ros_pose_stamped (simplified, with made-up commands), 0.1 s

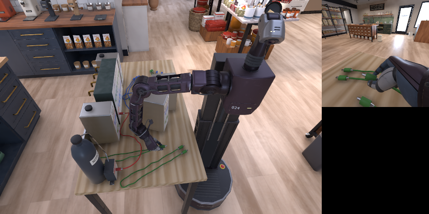R 158 -381 925, -19 62 -76, 95 31 1, 5, tips 15 27 104, 13 52 105, 5 38 53, -8 35 47, -18 35 43. Base. Camera 715 -347 1830, -70 -4 -71, -6 100 0
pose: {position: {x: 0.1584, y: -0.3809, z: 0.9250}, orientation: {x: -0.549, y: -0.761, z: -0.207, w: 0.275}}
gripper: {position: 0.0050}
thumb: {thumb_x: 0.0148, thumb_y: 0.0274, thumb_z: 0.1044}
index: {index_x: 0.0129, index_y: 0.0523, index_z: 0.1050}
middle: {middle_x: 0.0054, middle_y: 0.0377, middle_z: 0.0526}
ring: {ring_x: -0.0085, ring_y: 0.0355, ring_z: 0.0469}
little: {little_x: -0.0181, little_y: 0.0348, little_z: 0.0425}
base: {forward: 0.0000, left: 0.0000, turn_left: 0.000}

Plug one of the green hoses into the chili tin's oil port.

pose: {position: {x: 0.1563, y: -0.3857, z: 0.9344}, orientation: {x: -0.510, y: -0.791, z: -0.168, w: 0.294}}
gripper: {position: 0.0000}
thumb: {thumb_x: 0.0156, thumb_y: 0.0406, thumb_z: 0.1003}
index: {index_x: 0.0155, index_y: 0.0388, index_z: 0.1002}
middle: {middle_x: 0.0053, middle_y: 0.0378, middle_z: 0.0526}
ring: {ring_x: -0.0086, ring_y: 0.0357, ring_z: 0.0466}
little: {little_x: -0.0176, little_y: 0.0340, little_z: 0.0432}
base: {forward: 0.0001, left: 0.0000, turn_left: 0.000}
